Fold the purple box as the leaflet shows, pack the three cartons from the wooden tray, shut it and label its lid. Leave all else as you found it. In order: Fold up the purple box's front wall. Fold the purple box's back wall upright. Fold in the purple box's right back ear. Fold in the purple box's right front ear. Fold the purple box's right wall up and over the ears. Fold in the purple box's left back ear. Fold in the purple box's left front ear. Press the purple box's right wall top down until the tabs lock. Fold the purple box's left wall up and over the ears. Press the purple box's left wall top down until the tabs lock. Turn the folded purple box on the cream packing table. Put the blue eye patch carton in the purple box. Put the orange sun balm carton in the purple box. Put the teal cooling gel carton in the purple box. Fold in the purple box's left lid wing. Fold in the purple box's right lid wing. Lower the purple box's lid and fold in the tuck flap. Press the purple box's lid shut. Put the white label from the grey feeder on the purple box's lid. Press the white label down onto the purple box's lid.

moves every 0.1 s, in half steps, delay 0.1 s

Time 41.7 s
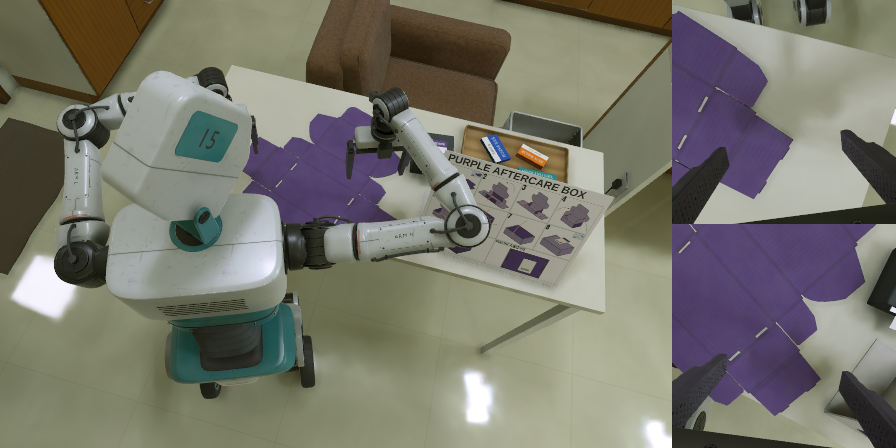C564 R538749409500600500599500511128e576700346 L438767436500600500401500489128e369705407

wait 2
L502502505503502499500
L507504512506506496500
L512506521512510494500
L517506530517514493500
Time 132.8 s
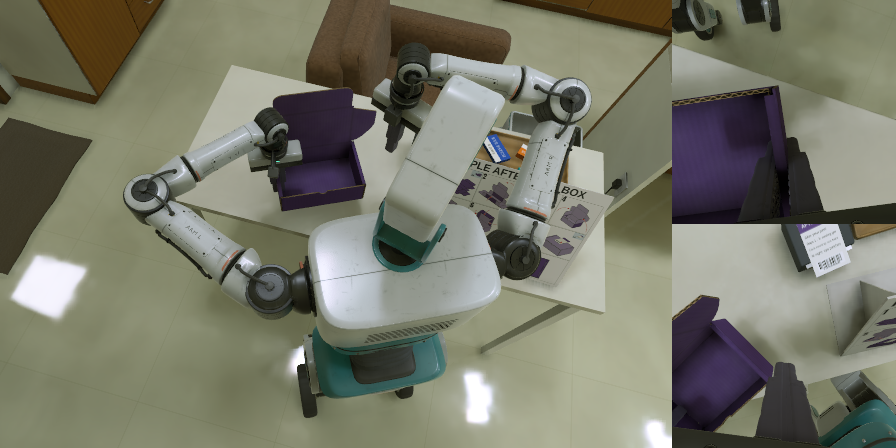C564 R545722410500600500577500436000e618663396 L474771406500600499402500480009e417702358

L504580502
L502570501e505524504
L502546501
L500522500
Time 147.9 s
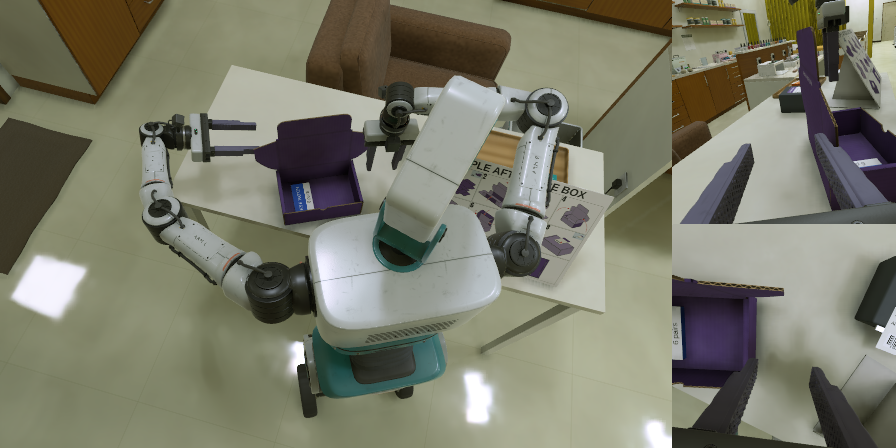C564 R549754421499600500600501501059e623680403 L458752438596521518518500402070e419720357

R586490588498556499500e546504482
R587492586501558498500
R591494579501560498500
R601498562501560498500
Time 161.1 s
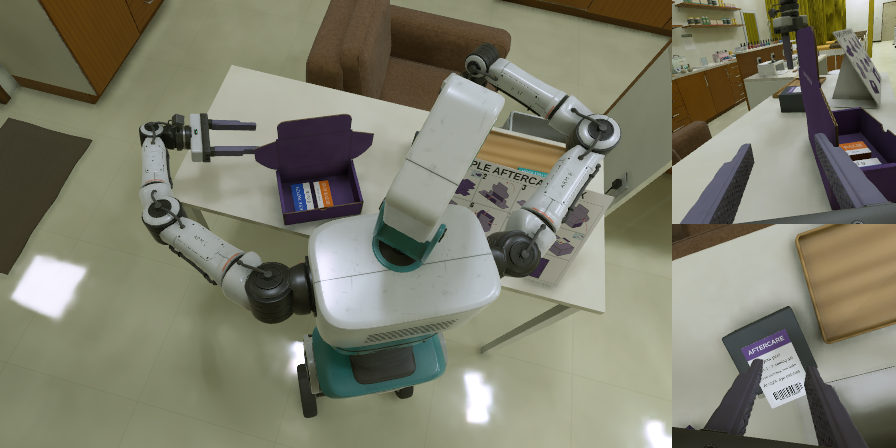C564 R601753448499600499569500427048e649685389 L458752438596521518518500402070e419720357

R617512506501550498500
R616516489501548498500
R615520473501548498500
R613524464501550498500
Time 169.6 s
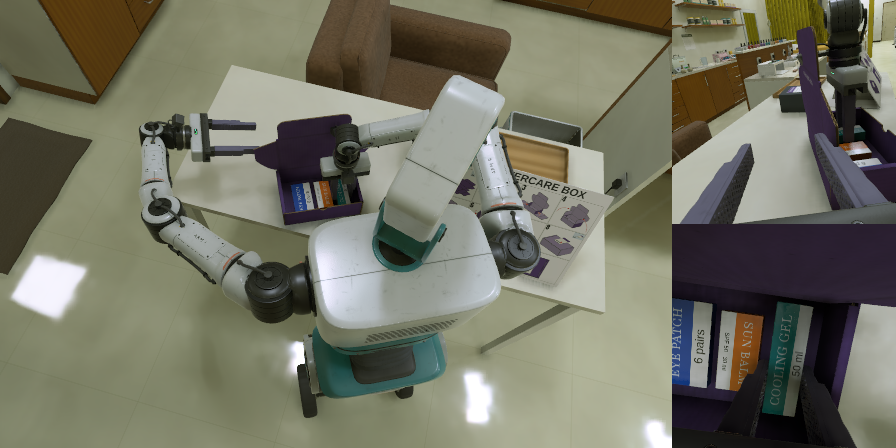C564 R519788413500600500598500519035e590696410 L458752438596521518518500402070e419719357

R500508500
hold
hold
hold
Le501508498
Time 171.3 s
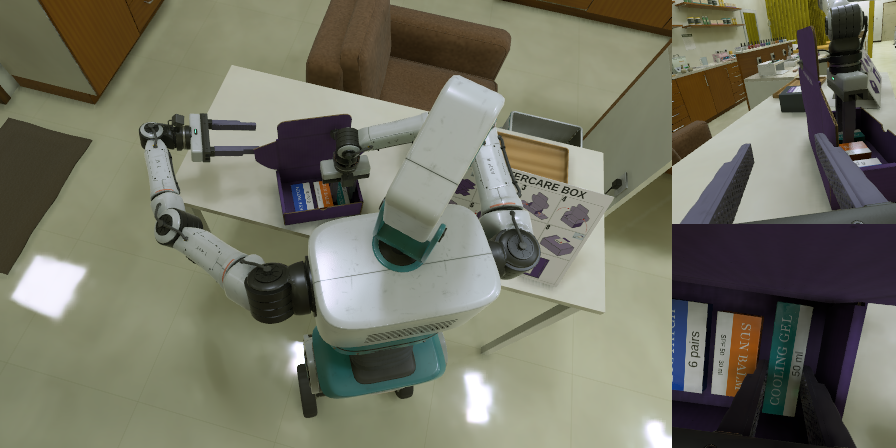C564 R519789413500600500598500519035e590696410 L458752438596521518518500402070e422731357

R500500500500500500504
hold
R500506500
R500518500
R500522500 L502500492
L506498478e485518466
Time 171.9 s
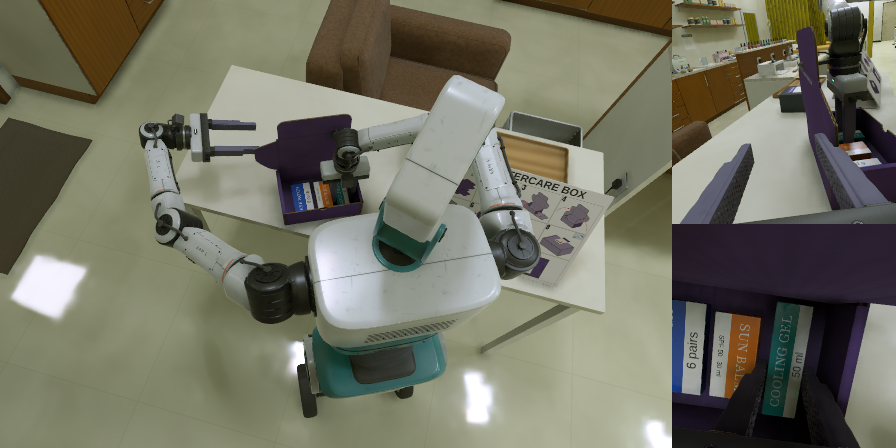C564 R519791413500600500598500519039e589698410 L458752438596521518518500402070e422731356

L513498464
L525500452500498500500
L544498450
L560498463
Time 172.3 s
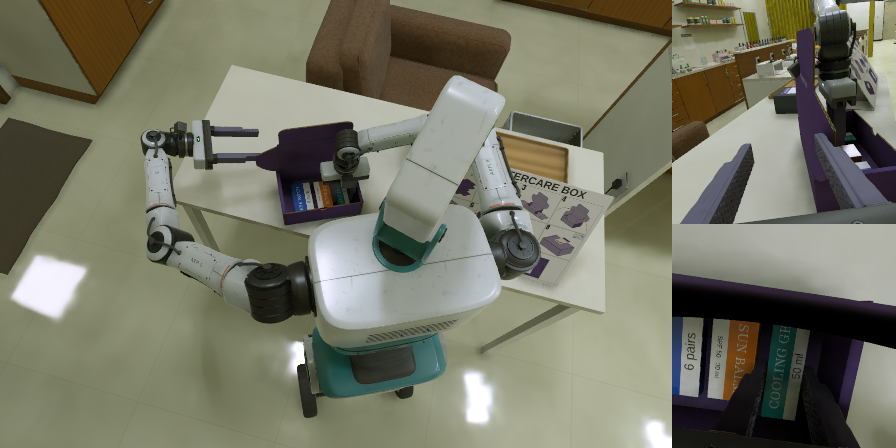C564 R519791413500600500598500519039e589698410 L463752429596522519520500402070e415736341

L571498481
L576500499
L567498508
L554500508
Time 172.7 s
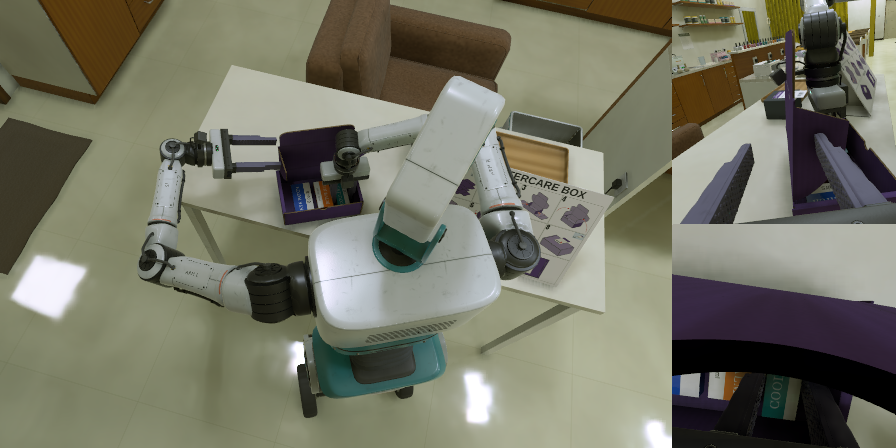C564 R518791413500600500598500519039e589698410 L477752426596522519519500402070e415738338

L534502508
hold
L503500504
hold
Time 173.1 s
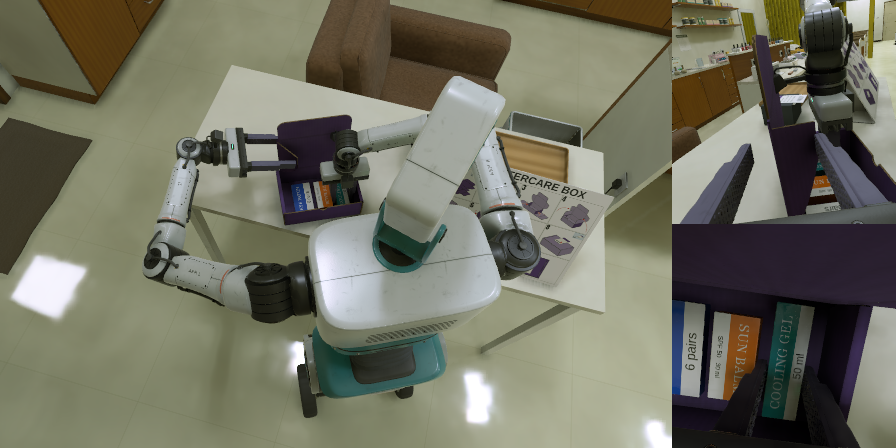C564 R518791413500600500598500519039e589698410 L483751426596522519519500402070e416739339

hold
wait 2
L500502504
hold
hold
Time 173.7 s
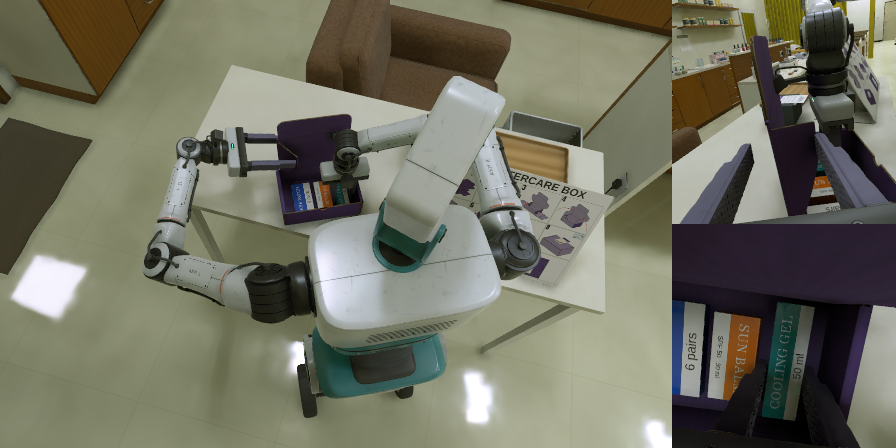C564 R518791413500600500598500519039e589698410 L483751427596521519519500402070e416739339

hold
L499502502499506502460
L499500502499512502460
L499500502500508500460
L499502502500502500460
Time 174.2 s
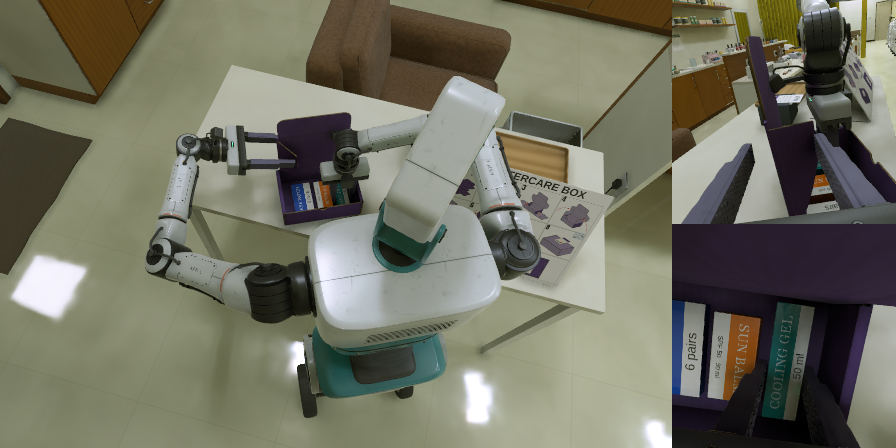C564 R518791413500600500598500519039e589698410 L483751427597522513514500401047e418739343

L499502502500500500463
hold
hold
hold
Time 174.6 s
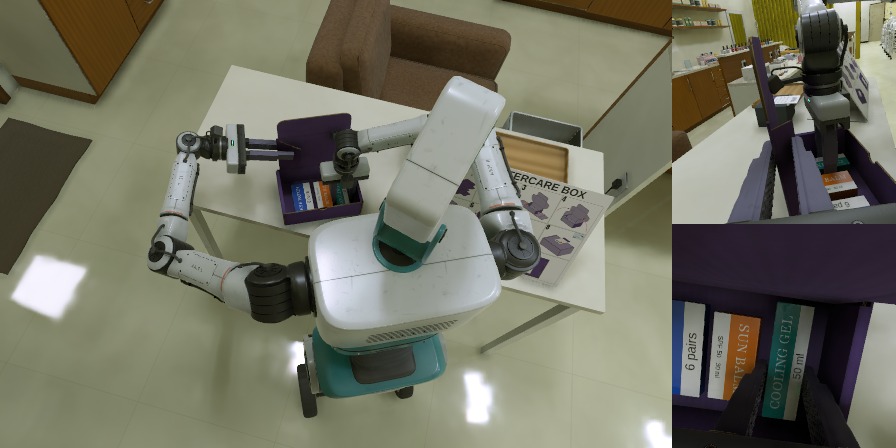C564 R518791413500600500598500519039e589698410 L483751427597522513513500401008e418739343

hold
hold
R501488498
R501462498
R497426501
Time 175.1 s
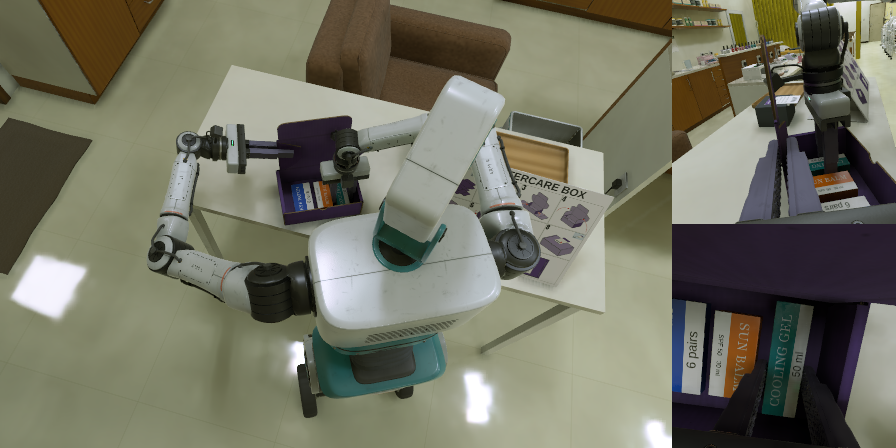C564 R519787412500600500598500519039e590696410 L483751427597522513513500401008e418739343

R499406502
R509404509497502505500
R521414521497506512500
R545434531495512520500
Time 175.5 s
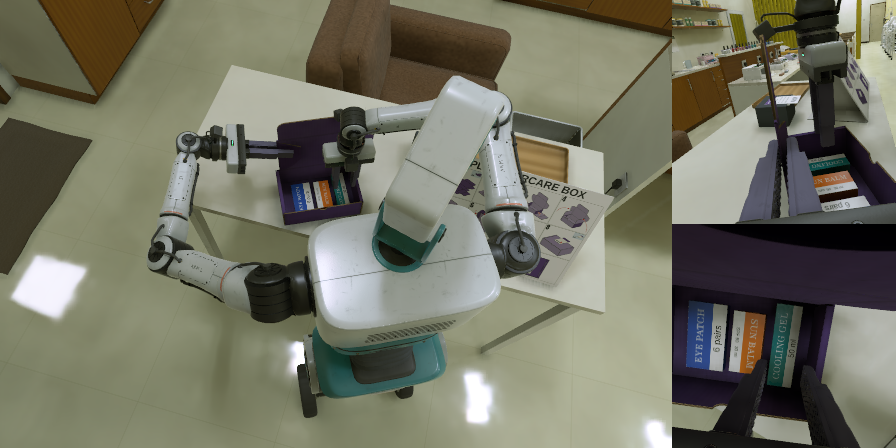C564 R521767415495600499599505516039e598686409 L483751427597522513513500401008e418739343

R567454537491518522500 L501502498502500501500
R582470537490522524500e627506477
R589478532490522524500 L501502498504500502500
R588482534490522522500 L502502496504500502500
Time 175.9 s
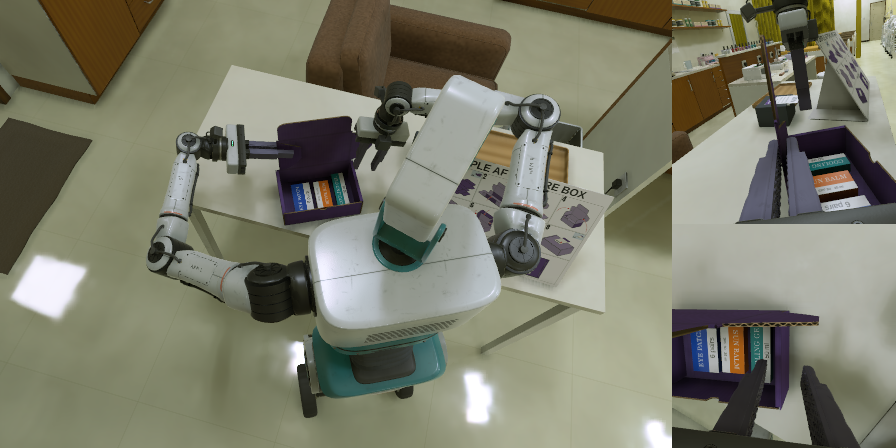C564 R538758423476597495597524500039e626688404 L483751427597522513513502401008e418739342

R579484543490520520500 L500504496506500501500
R555490562489518517500 L501504494508500502500
R526496575492514512500 L502504492510500503500
R483500563499502506500 L501504494508500502500
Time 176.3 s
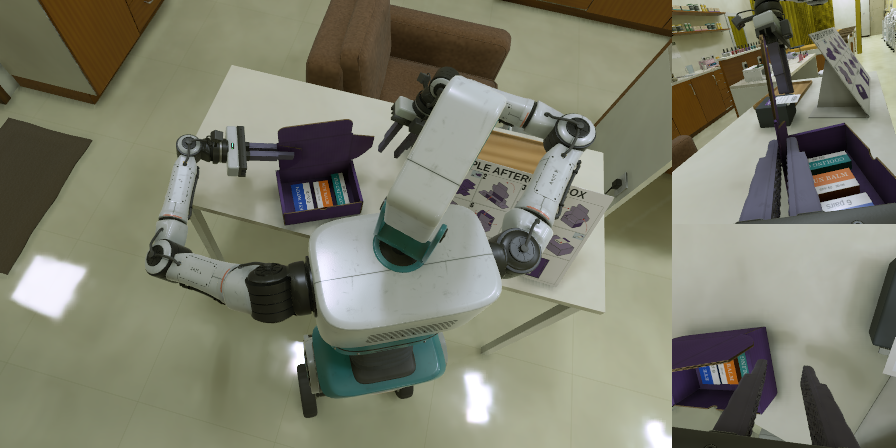C564 R550756436462592492592536485039e638693399 L484751425596522515513508401008e417739340

R449502536505488503500 L501504498505500503500
R450502494511476501500e468494516 L500504500
R467502458513470502500e496488500
R476500439514470502500e512494493
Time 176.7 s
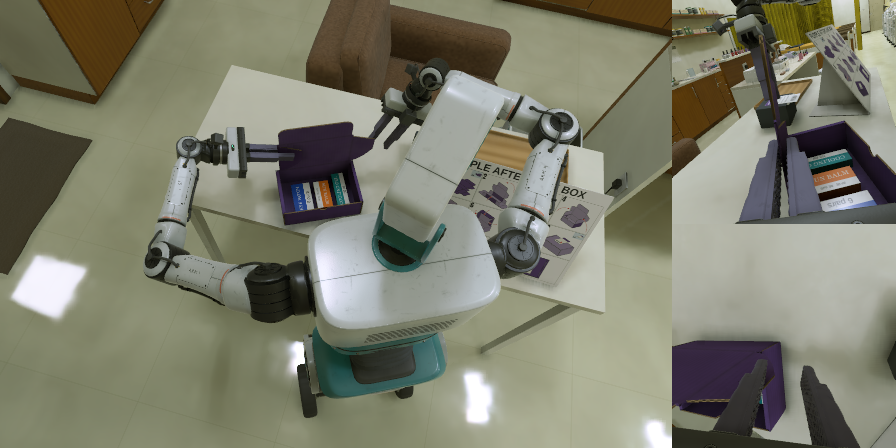C564 R541756436462592492592539502039e632693402 L484751425596522515513510401008e416740340

R476502435513474502500
R463506444506482501500 L500504500504498502500
R454506458502490501500 L501504498510496503500
R464512469 L502506492520496505500
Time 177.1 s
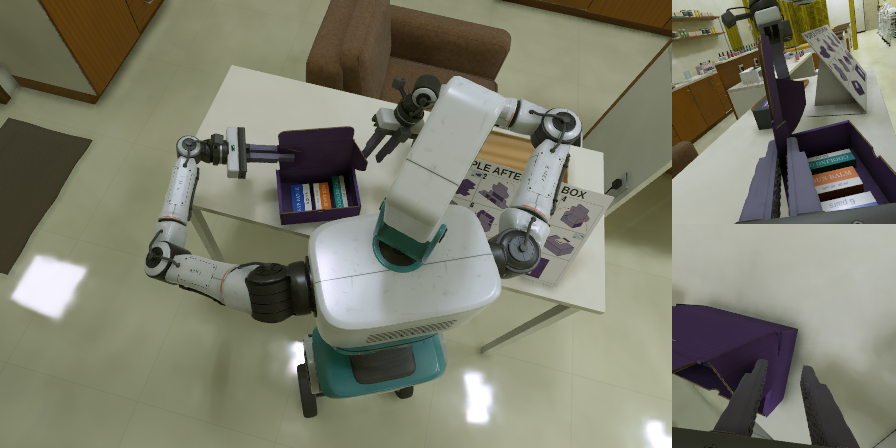C564 R534757424462592493591538517039e630692403 L484752423597522514511514402008e416740339

R481516475 L502510486528496507500
R493520477 L505512480534496508500
R499524479 L505514480536496508500
R502528483 L505516480536496508500
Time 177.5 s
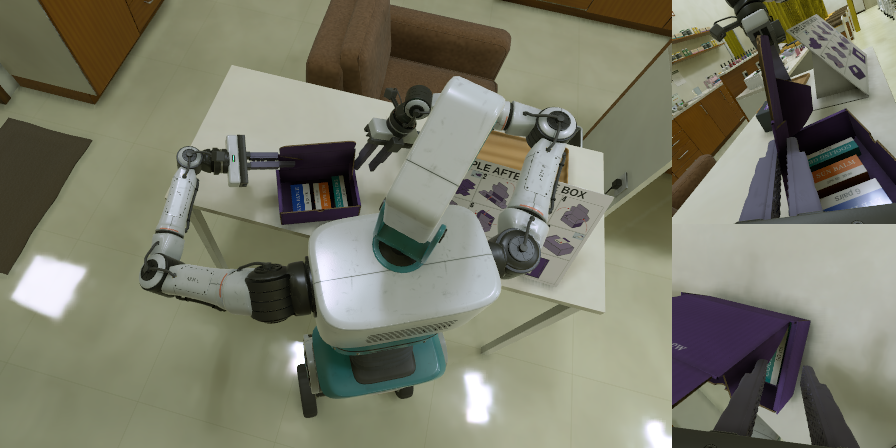C564 R532760419462592493590539518039e630693403 L484753419596521520511538408008e414741331

R501528485 L507518481536496508500e489498455
R502528487 L507520481536496508500
R502528487 L507522481536498508500
R502526487 L506522483536498508500
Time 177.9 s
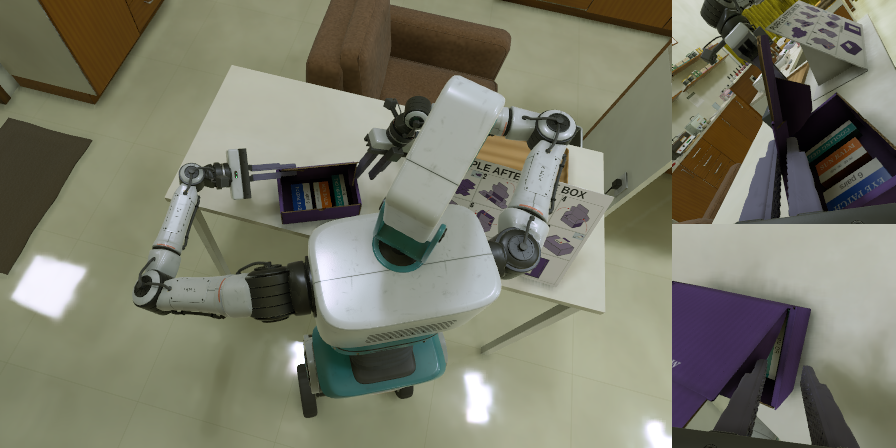C564 R532766416462592493590539518039e631696403 L485756414594519527509562422008e413742321

R502524492 L505522485533498509500
R501520494 L506520487527498509500
R500514496 L504516491519498507500
R499508497 L504510497509500504500
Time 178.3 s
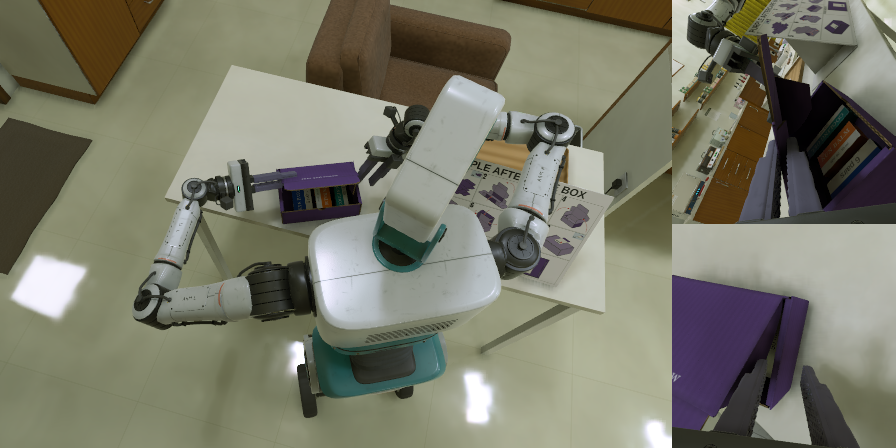C564 R533770414462592493590539518039e632697403 L486760411593517532507578438008e414744315

hold
hold
R513484500499500497500 L504504500502500501500
R526464497502500492500e511472492 L503506499
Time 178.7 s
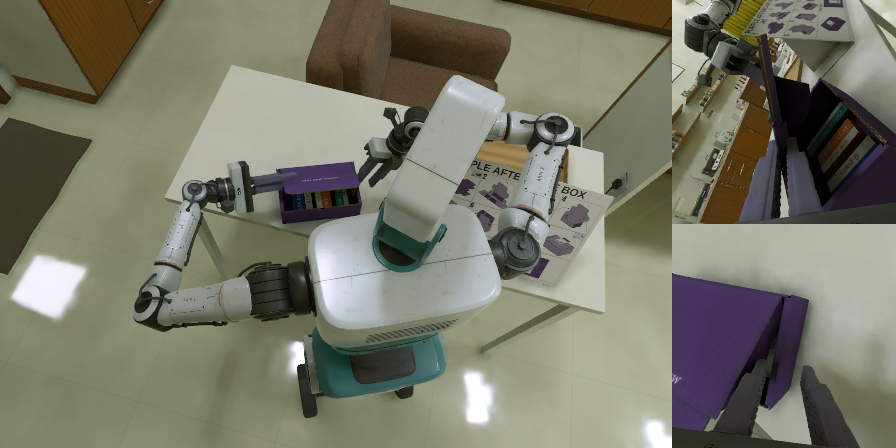C564 R534769414463593492591538518039e632697403 L486760411593517532506579439008e414745315

R526436492503500488500e504452491 L503506499504500502500
R522420486502500483500e492442494 L503506499
R502418477503500479500 L503506499501500503500
R477426469504500478500 L503504499501500503500
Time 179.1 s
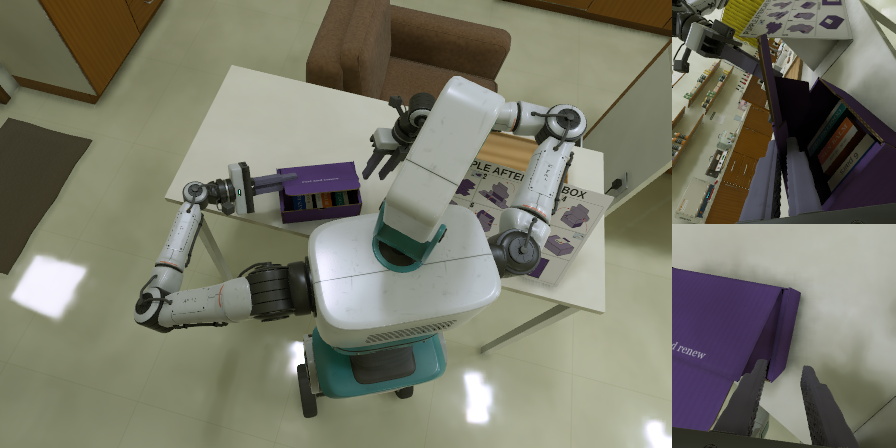C564 R538753410474596495595526518039e630685402 L486761410593517532506580441008e414745314

R455442460502500477500
R440462453501500479500 L500504500
R440490449502500481500
R447518448503500484500e405474503
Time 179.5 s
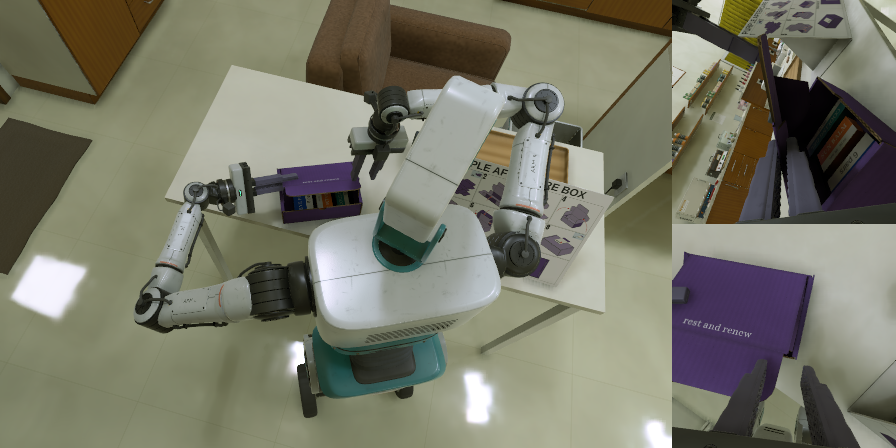C564 R526744400490600498598510519039e608674404 L487761410593517532506581441008e414745314

R450536456504500487500e411486501
R448544466503500490500e413500500
R442552477506500496500
R443556488511500501500
